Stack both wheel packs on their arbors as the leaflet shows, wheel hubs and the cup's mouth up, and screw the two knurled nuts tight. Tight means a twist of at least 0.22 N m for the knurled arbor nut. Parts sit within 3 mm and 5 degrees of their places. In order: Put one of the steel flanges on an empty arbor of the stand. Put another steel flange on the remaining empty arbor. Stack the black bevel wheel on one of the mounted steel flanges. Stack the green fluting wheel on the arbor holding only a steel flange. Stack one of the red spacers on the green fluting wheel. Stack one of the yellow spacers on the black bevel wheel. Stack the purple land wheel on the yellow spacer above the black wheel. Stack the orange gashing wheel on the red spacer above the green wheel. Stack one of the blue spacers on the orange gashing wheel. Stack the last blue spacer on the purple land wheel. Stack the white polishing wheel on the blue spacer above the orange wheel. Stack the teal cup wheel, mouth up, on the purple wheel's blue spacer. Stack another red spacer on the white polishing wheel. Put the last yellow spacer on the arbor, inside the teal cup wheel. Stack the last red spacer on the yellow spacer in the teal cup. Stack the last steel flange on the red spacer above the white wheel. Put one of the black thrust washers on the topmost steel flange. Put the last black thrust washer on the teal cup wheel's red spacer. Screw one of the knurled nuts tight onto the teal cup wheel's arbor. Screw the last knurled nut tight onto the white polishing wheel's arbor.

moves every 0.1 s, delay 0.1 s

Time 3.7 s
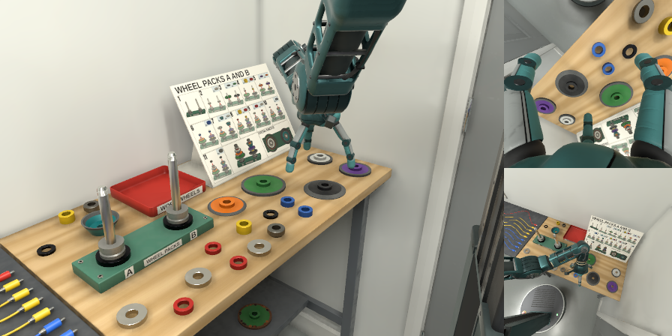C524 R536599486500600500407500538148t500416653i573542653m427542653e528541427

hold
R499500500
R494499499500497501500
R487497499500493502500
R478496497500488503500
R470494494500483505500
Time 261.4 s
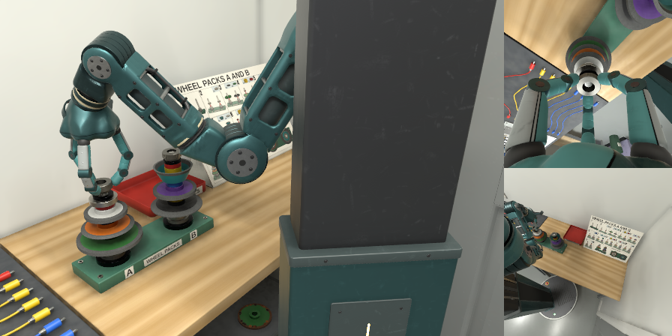C524 R428584426500600500580501440034t500476652i522513652m478513651e492569422

R500500500500518500500
hold
R500500500500501499500
hold
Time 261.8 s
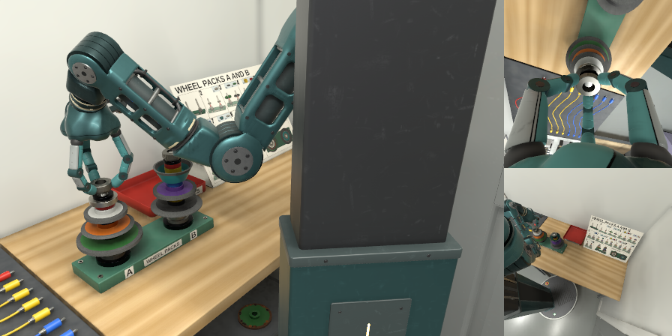C524 R428584426499600501565501424034t500476652i522513652m478513651e490568421

hold
R500501499t500511495i486491493m514492494
R500502499500498500500t500504498i495497498m505497498
R500502500500490500500t500499500i501500500m499500500
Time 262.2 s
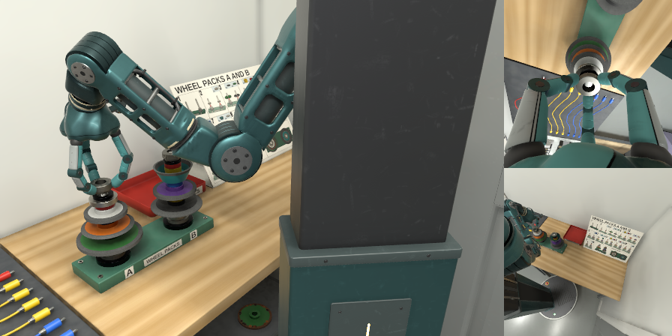C524 R428584426500600500566500425035t500475652i523513652m478513651e490568421

R500501500500480500500t500499500m499501500
R500501500500474500500t500498500i501501500m498501500
R500501500500473500500t500498500i502501500m498501500
R500501500500474500500t500494500i505503500m495503500
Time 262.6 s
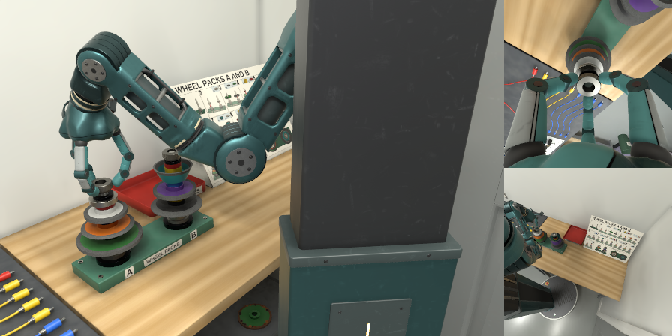C524 R428585426500600501586500449040t500473652i525514652m476514652e493570423

R499500498499476500500t500488500i510506500m490506500
R494500487499484500500t500488500i510506500m490506500
R488500475
R489500473
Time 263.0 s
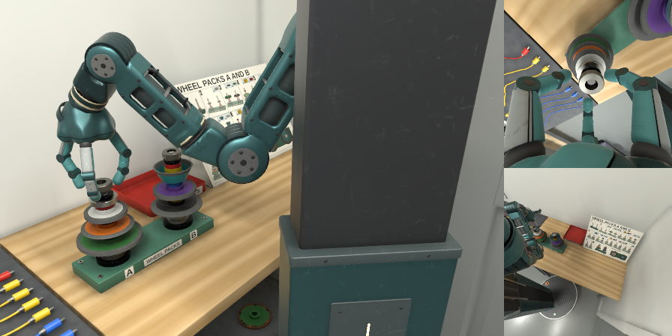C524 R426585421500600500596500471066t500460652i538522653m466520652e492570423

R493499479m499501501
R494499485i491495500
R491500488500500501500i488493499
R487500492i486492499
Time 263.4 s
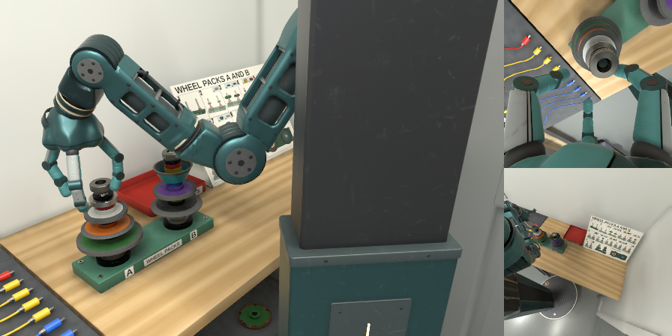C524 R424585414501600500596499470073t500459652i545526653m464521653e491568420

R483500496i484491498
R481500502i484491498
R481500507i488493498
R485501511
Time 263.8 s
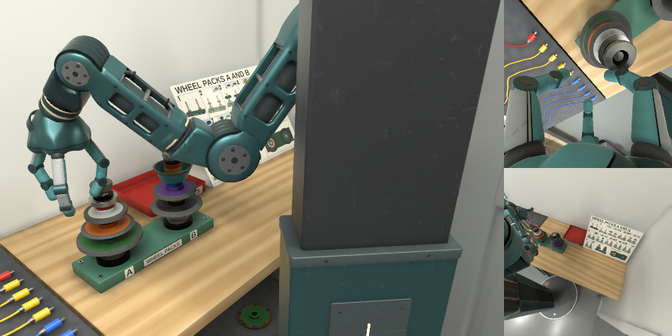C524 R418585413500600500595500470060t500459652i528516651m464521653e487566419

R490501512i499500500
R495500513i504502501
R497500514i507504502
R500501515i509505503
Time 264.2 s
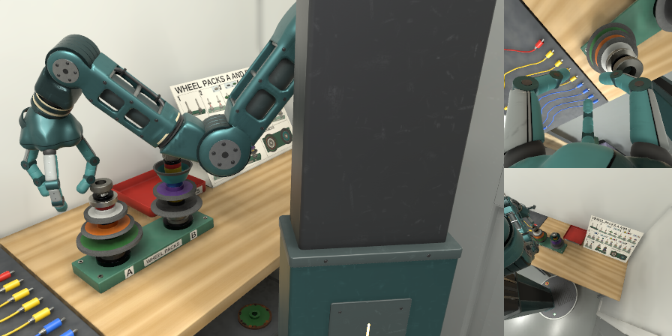C524 R415585418500600500596500471057t500459652i525514650m464521653e485565421

R504501514i511506503
R509502512i513507503
R513502509i515509503
R517502505i517510503
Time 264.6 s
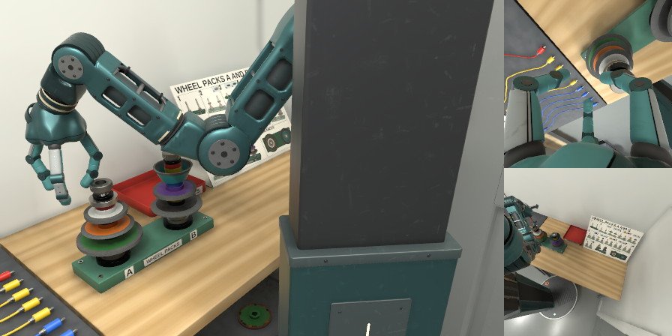C524 R415584422499600500596501471058t500459652i526515651m464521653e486566423

R521502501i519511503
R523503495i521512502
R523502488i519511501
R518501483
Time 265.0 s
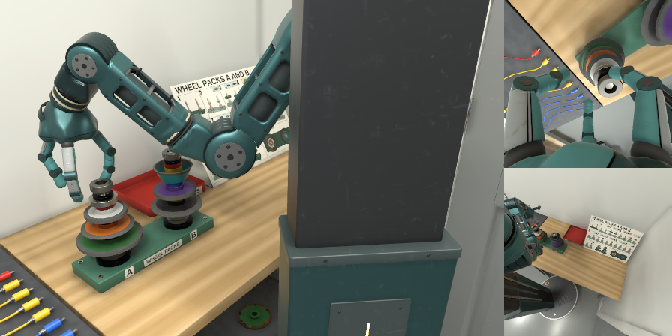C524 R422585423500600500596500472073t500459652i546526653m464521653e490568423

R509499485i502501500
R502502487i493496500
R498502489i489494500
R495501489i488493500
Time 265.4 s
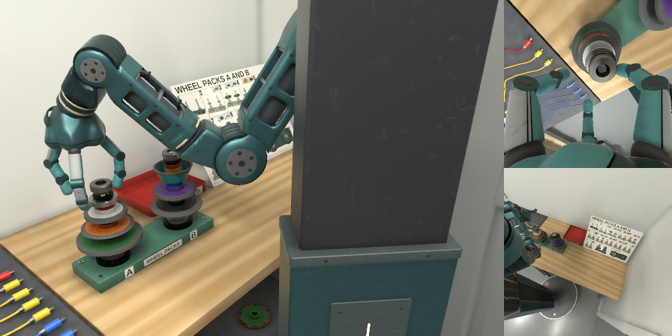C524 R424585417500600501596500471075t500459652i548528653m464521653e492569421

R492499489i485491499
R488499490i483490499
R484499493i481489498
R480499499i480488497
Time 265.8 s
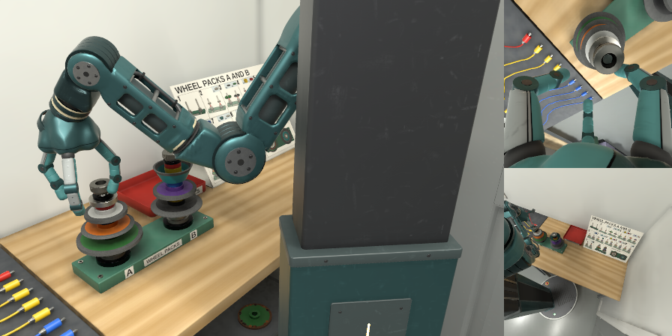C524 R422585412501600500595499470069t500459652i541524653m464521653e489567419

R480500507i484491497
R484501512i492496498
R490500513i499499500
R495499512i503502501
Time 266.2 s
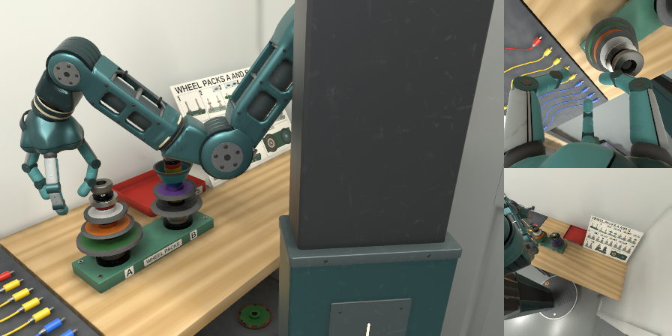C524 R415585416500600500595500470056t500459652i524514650m464521653e486565420

R498500512i506504502
R500501513i509505502
R503501513i511506502
R508502513i513508502
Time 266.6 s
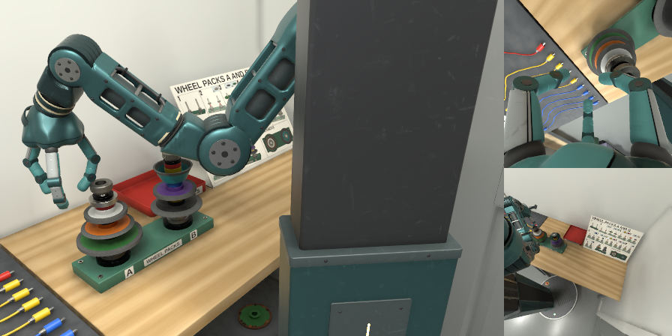C524 R415585420500600500596500471057t500459652i525514650m464521653e485565422

R512502510i515508503
Ri517510503
Ri519511503
R507501498i518510502
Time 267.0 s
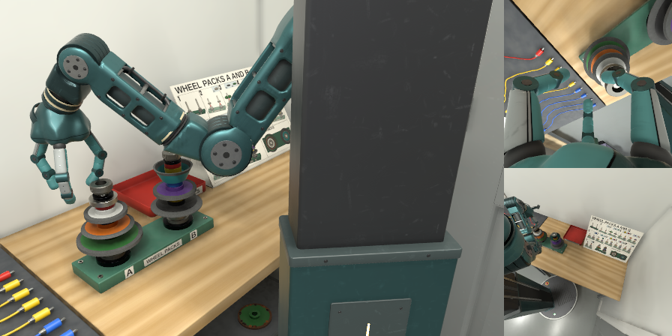C524 R416585424499600501596501471064t500459652i533519652m464521653e487566424

Ri514508501
hold
Ri503502501
R506500498i499499501
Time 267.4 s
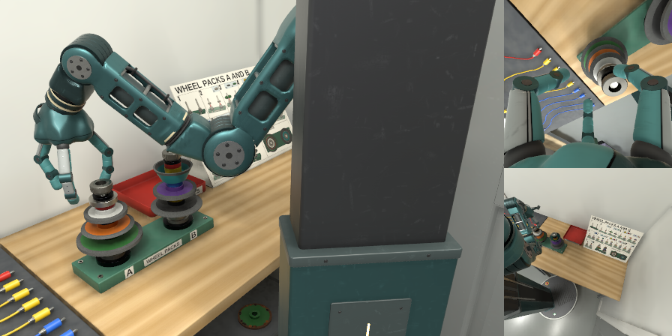C524 R417585423500600501596500471074t500459652i546527653m464521653e487567424

R511501498i496498501
R514501496i493496500
R513500492i492495500
R511499489i491495499
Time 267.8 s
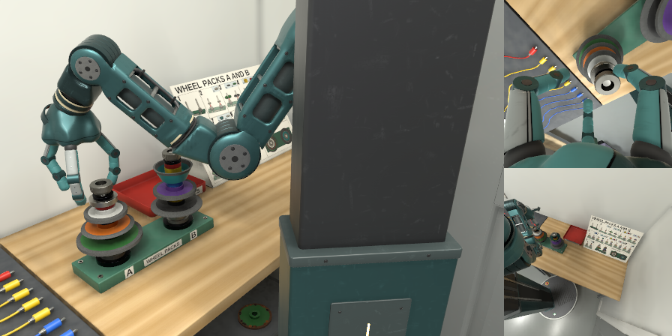C524 R422585422500600500596500471073t500459652i545526654m464521653e491569423

R508499486i489494499
R504500484i488493498
R499500484i487492498
R495500485i485491497
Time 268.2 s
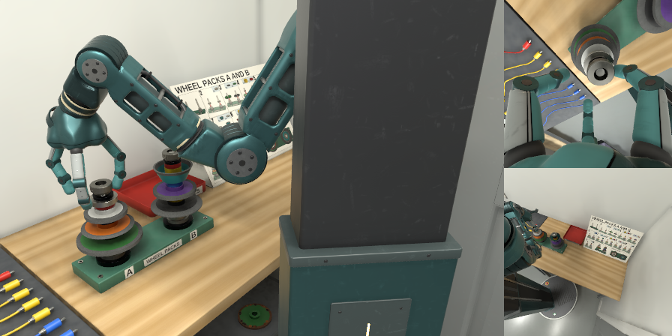C524 R425586418500600501596500471072t500459652i544525653m464521653e492569421

R490499486i484491497
R486499489i483490497
R482499494i482490496
R481499501i486492497
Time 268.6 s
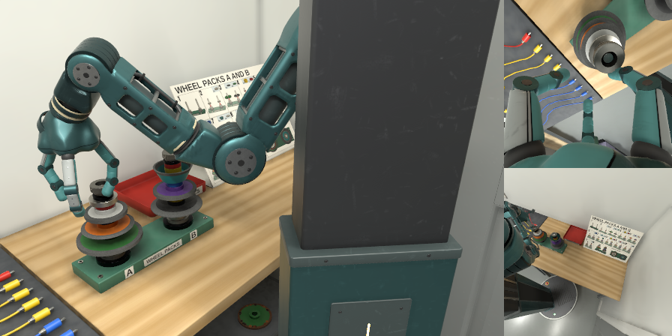C524 R422586412500600500595500470063t500459652i532518652m464521653e490568419

R482499506i492495498
R487500508i499499500
R490500509i503502501
R494500511i506503502
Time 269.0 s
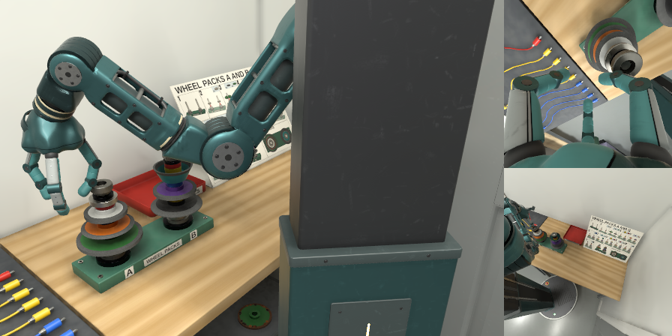C524 R416586415500600500596500470057t500459652i524514649m464521653e486565420

R496500512i508505502
R500501514i510506503
R503501514i512507503
R508501513i513508503
